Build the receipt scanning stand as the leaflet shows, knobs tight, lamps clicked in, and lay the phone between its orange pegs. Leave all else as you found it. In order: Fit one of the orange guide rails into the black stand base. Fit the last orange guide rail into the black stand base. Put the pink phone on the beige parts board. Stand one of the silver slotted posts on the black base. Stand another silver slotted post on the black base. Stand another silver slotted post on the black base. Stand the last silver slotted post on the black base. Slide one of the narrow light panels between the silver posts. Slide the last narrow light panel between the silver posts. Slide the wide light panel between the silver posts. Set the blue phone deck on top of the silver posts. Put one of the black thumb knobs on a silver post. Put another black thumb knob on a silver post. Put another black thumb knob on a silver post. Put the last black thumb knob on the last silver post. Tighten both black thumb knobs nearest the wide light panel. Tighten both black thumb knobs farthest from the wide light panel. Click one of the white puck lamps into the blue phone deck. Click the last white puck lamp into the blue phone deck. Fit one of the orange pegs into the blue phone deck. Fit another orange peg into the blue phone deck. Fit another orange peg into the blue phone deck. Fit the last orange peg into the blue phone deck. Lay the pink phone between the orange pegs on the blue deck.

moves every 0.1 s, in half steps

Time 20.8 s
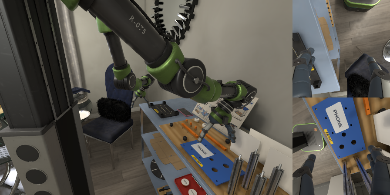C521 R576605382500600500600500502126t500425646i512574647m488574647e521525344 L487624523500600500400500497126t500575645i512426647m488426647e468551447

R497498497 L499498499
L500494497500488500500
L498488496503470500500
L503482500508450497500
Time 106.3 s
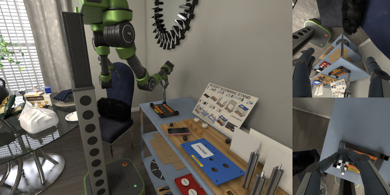C521 R544600583513597522565508425003t500488644i512502645m488516645e499566488 L415587635527594481557500582126t500575645i512426647m488426647e410583563

R487498493
R486498492
R490498490
R495500487
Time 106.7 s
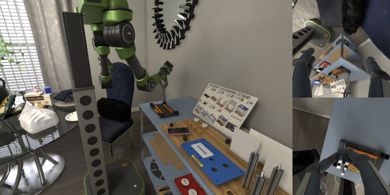C521 R543600582513597522565508424003t500488644i512502645m488516645e498567487 L415587635527594481557500582126t500575645i512426647m488426647e410583563

R500500486
R502500486
R507500496494500503500
R510500510489500506500
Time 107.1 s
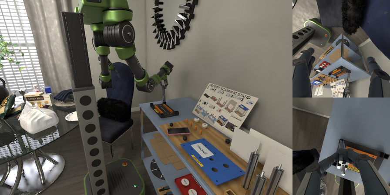C521 R543600580513597522565508425003t500488644i512501645m488516645e498568487 L415587635527594481557500582126t500575645i512426647m488426647e410583563

R513500521483500509500
R514502526480500509500
R514502526480500509500
R512502525482498508500
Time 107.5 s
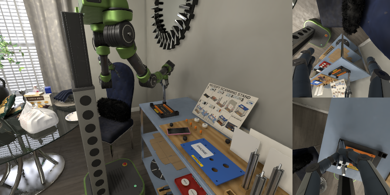C521 R545601584508599513565505424003t500488644i512501645m488516645e503561494 L415587635527594481557500582126t500575645i512426647m488426647e410583563

R511502521485498508500t500518491i500499500m500473486
R509502517487498505500t500521490i500497499m500472485
R505500510492500503500
Rt500520490i500496499
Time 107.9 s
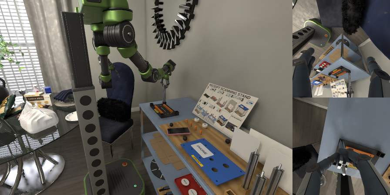C521 R547602587504600505565501424003t500489644i512502645m488516645e506554500 L415587635527594481557500582126t500575645i512426647m488426647e410583563

R500498500t500515493i500501500m500475488
Rt500513494i500502501m500477489
Rm500477490
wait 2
R500504500
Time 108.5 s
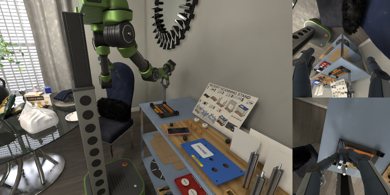C521 R547602588504600505565501424004t500489644i512503646m488516646e507553501 L415587635527594481557500582126t500575645i512426647m488426647e410583563

R502510504499500501500
R502514504
R502518504
R501516501t500513495i500499500
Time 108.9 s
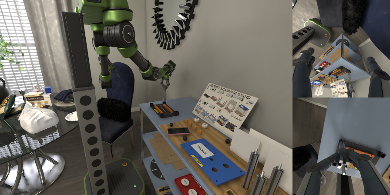C521 R547604589504600504565501424004t500489644i512503646m488516646e507551502 L415587635527594481557500582126t500575645i512426647m488426647e410583563

R500516500
hold
hold
Rt500516493i500498499m500476488
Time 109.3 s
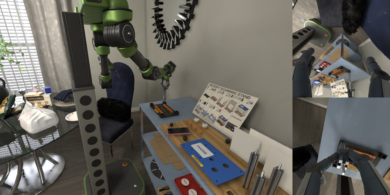C521 R547606589504600504565501424004t500488645i512503646m488516646e508551502 L415587635527594481557500582126t500575645i512426647m488426647e410583563

Rt500518491i500496498m500474487
Rt500521489i500494497m500472486
hold
Rt500515493i500496498m500478490
Rt500505498i500499499m500492497
Rt500499500i500501500m500501500
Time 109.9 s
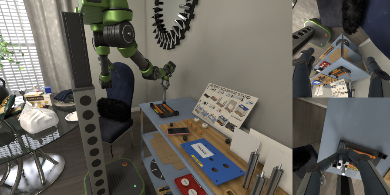C521 R547606589504600504565501424004t500488644i512502645m488516646e508551502 L415587635527594481557500582126t500575645i512426647m488426647e410583563

Rt500498500i500503500m500502500
Rt500497500i500504500m500503500
Rt500496500i500505500m500503500
R498500496t500486500i500522501m500513500
